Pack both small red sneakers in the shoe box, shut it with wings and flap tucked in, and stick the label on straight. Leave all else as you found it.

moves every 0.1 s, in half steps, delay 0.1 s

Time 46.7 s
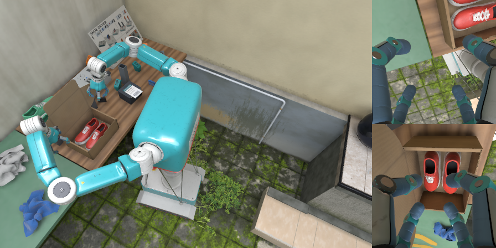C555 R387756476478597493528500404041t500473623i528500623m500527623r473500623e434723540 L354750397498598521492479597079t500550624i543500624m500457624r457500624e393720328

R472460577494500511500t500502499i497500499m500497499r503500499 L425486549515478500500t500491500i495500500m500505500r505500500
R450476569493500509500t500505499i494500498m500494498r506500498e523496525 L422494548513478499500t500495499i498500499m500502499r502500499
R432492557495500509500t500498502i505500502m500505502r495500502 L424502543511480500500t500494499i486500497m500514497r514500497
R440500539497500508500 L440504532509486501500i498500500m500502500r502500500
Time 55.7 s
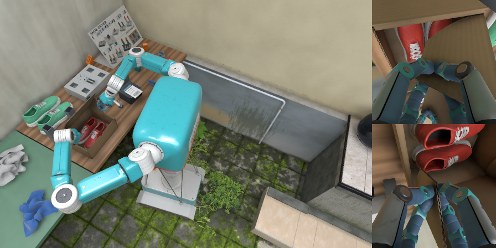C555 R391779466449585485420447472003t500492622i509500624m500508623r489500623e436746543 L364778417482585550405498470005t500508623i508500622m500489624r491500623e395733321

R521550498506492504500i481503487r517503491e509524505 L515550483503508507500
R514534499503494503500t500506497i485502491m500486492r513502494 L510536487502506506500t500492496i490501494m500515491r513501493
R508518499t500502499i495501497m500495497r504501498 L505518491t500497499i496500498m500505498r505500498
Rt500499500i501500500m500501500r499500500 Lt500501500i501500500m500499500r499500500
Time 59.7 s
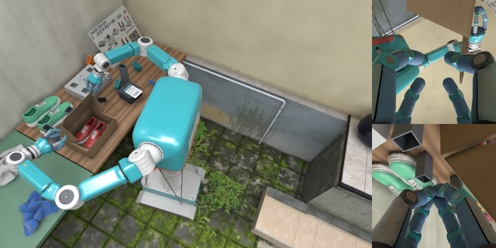C555 R366773495455585472491464407000t500494625i508500625m500507625r492500625e446737555 L356750405554528579417532546038t500526623i526500623m500474623r474500623e391744330

R426524437518460514500 L481470518520512490500
R432526426518462512500m500494496r508500496 L492482507509506494500
R435524429516464513500 L499492503502502499500
R449520443513470510500t500505497
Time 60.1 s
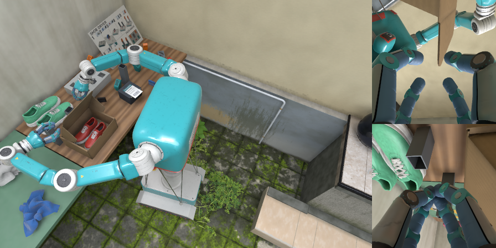C555 R349779482456585470523478405000t500495624i508500625m500507624r492500624e432740538 L351743410564512576425531559038t500526623i526500623m500474623r474500623e385744346

R465514460509478507500m500494497r507500496
R483504479506490504500
Rt500505497i492500496
R502498499501500502500
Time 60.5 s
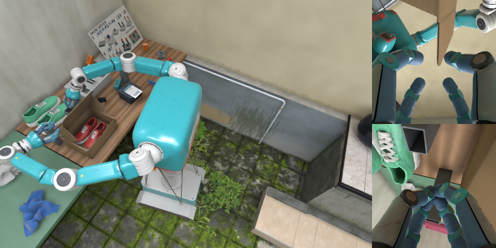C555 R340782473457584468540486409000t500495624i508500625m500507623r492500624e426741525 L351744410565512575425531559038t500526623i526500623m500474623r474500623e385744346

hold
Ri493500496 Lt500497500i497500500m500503500r503500500
Rr506500497 L507496506t500496499i494500499m500507498r506500498
R503496501 L512496515t500498500i498500500m500502500r503500500
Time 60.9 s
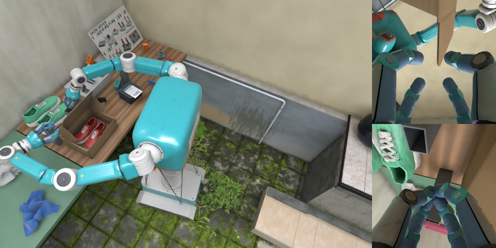C555 R340783473456584469540487409000t500495624i508500625m500507623r492500624e426741525 L351744410564512576425531559035t500524623i525500623m500476623r475500623e385744346

Rt500504497 L520496522t500495499i494500498m500507498r507500498
Ri493500496 L522498530t500490496i487500494m500514494r513500494
L526498533t500501501i501500501m500498501r498500501
L526496533
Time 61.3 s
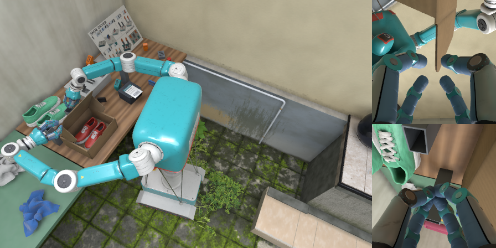C555 R340782473456584469540487409000t500495623i508500624m500507623r492500624e426741525 L355744415565512575425531559022t500519622i518500621m500483621r483500621e386745345

L521496526501500502500
Ri494500496m500494497 L514496518m500496501
hold
Ri494500497 L503498503
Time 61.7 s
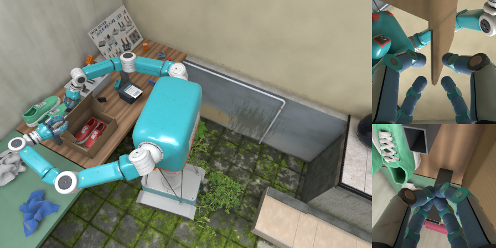C555 R340782473456584469540487409000t500495623i508500624m500507623r492500624e426741525 L359743421564512575425530559031t500523623i522500623m500478623r478500623e386747344

Lt500495500i496500500m500504500r504500500
Lt500494500r505500500
Rr505500497 Lt500494500i495500500m500505500r505500500
Rt500504497 Lt500494500i495500500m500505500r505500500
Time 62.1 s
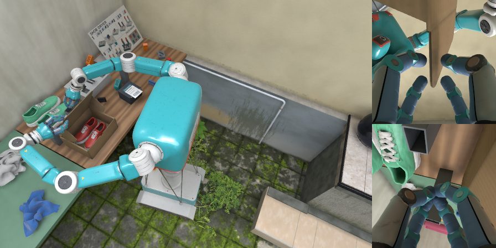C555 R340783473456584469540487409000t500495623i508500624m500507623r492500624e426741525 L359743421564512575425530559026t500519624i520500623m500480623r480500623e386747344

Lt500494500i495500500m500505500r505500500
Lt500494500i495500500m500505500r505500500
Ri494500497 Lt500494500i495500500m500505500r505500500
Rt500504498 Lt500494500i495500500m500505500r505500500
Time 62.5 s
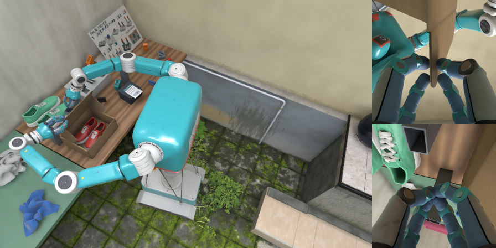C555 R340782473456584469540487409000t500494623i508500624m500506623r491500623e426741525 L359743421564512575425530559014t500512624i515500623m500485623r485500623e386747344

Lt500500499i495500500m500505500r506500500
L504496499t500501499i494500500m500506500r506500500
Li499500500m500501500r506500500
Lt500494497i494500496m500506496r506500496
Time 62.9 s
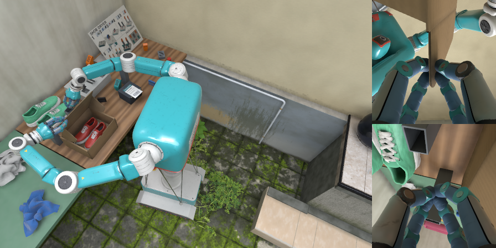C555 R340783473456584469540487409000t500494623i508500624m500506623r491500623e426741525 L359743421564512575425530559008t500511624i511500624m500489624r490500624e386747344

Lt500486493i483500489m500517489r517500489
Lt500481489i473500481m500527481r526500480
Lt500481488i472500479m500528479r528500477
Lt500482488
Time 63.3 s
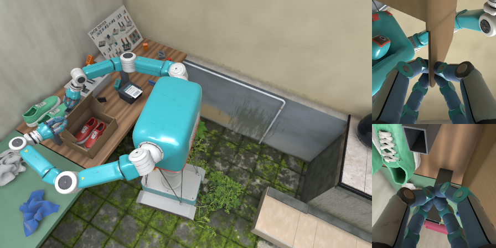C555 R340782473456584469540487409000t500494623i508500624m500506623r491500623e426741525 L359743421564512576425530559002t500507622i509500623m500491623r491500623e386747344

Ri495500497
Lr527500479
hold
hold
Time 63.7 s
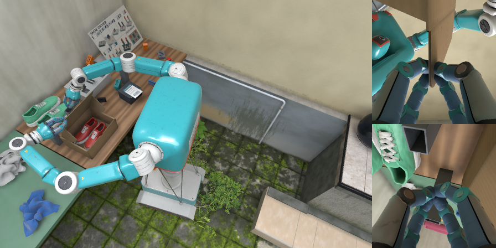C555 R340783473456584469540487409000t500494623i509500624m500506623r491500623e426741525 L359743421564512576425530559002t500507622i509500623m500491623r492500623e386747344

L506498498503500507500
Rt500503497 L507502495508500514500
Rr505500497 L510504494511502523500e506498483
L512506493514502531500
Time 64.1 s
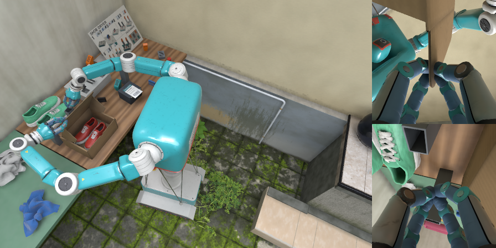C555 R340782473456584469540487409000t500494622i509500624m500506623r491500623e426741525 L360744421563514577423522559002t500506622i509500623m500491623r491500623e387747341

L514506492516502535500
L515508494518502534500
L515504494518500534500
R502496499t500499500i499500500m500496500r502500500 L514506492516500535500
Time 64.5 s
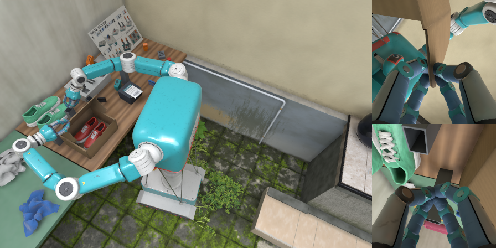C555 R340783473456584469540487409000t500494622i508500623m500506623r491500623e426741525 L362746420559519579421495561001t500505622i509500623m500492623r491500623e390749336

L512506493516502535500
Rr502500500 L510508494518502534500t500484489i472499479m499526480r527499479
Rr504500500 L513510495518500536500i472499479m499525481r527499479
L513512495516500536500i472499478m499525481r527499479
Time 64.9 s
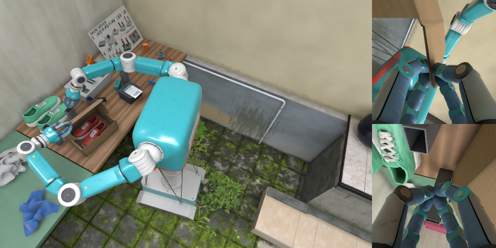C555 R340783473456584469540487409000t500492622i510500624m500506625r491500624e426741525 L364749418554523581425468558000t500505622i510500624m500492622r492500623e392752331

Rt500497500i500500499m500496498r501500499 L510512494516500536500i472499478m499525481r527499479
Rt500500497i494500495m500489494r507500494 L510512494516500536500i471499478m499525482r527499480
Rt500506495i487500491m500483489r514500490 L511516496516500536500i471498478m499524482r527498480
Rt500509494i484500489m500481487r517500488 L509516496518500536500i471498478m499524482r527498480
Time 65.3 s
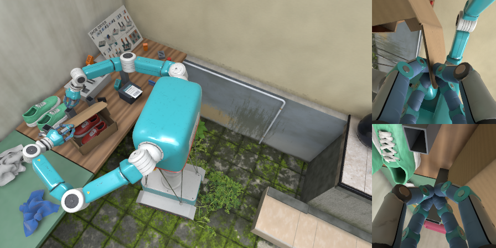C555 R340783473456584469540487409000t500492621i509500623m500504624r492500623e426741525 L366753417547525584437443553000t500505621i510500624m500492622r492500623e396756327

Rt500505498i489500494m500486491r512500493 L507514497518500536500i471498477m499524482r527498480
Rt500499501i498500499m500494497r503500498 L506514498516500536500i471498477m499524482r527498480
L506516498516500536500i471498477m499524482r527498480
Ri498500499m500494497 L504518499516500536500i471498477m499524482r527498480
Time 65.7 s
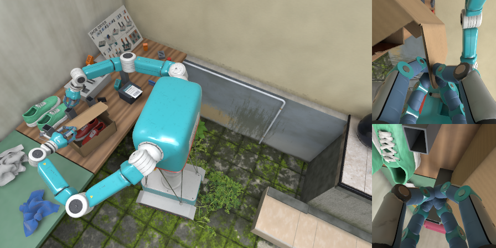C555 R340783473456584469540487409000t500493620i508500622m500504623r492500623e426741525 L367756417542525587451425545000t500505621i510500624m500492622r492500623e398760324

L502518499516500536500i471498477m499524482r527498480
Rr504500498 L503516501516500536500i471498477m499524483r527498480
L501516502516500535500t500485490i471498477m499524483r527498480
L501516502516500535500i471498477m499525482r527498480
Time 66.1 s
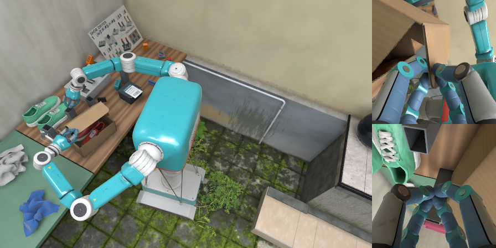C555 R340782473456584469540487409000t500492621i509500623m500504624r491500623e426741525 L367761417535523591475409533000t500505621i510500624m500492622r491500623e402767323

L500516500516498536500i471498477m499525482r527497480
L498516501518498534500i470497477m499525482r527497480
L498512501514498529500i470497476m499525481r527497480
Rm500494496 L500508500508498520500t500489493i476498484m499520487r521498486
